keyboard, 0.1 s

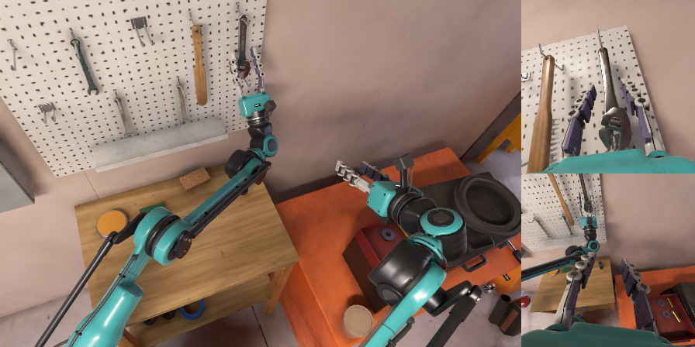R 257 653 456, -29 50 81, 95 25 18, 49. L 11 695 845, -28 -68 68, 93 0 38, 49. Camera 1313, 7 83 55, 100 -8 0

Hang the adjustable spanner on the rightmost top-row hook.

L> d4 f1 s9
